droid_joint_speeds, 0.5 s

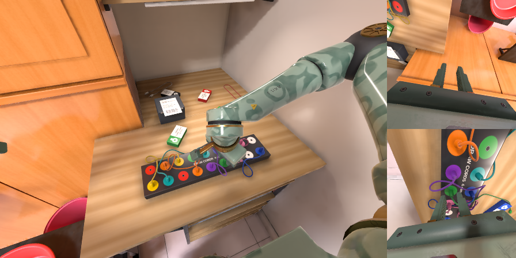R joints 117 41 -122 133 -132 97 -46, 391 -218 62, 11 -24 -96, 95 31 3, 26. L joints 109 68 -71 135 122 -116 104, 452 273 266, 50 0 -87, 0 100 0, 26. Torso joints 250. Base. Head -20 47. Camera 179 -27 485, 64 -24 -73, -34 -94 0

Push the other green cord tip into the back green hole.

[0.11, 0.10, 0.13, 0.04, -0.16, 0.18, 0.54, 0.76, 0.00, 0.00, 0.00, 0.00, 0.00, 0.00, 0.00, 0.77, 0.000, 0.000, 0.000, 0.000, 0.00, 0.00]
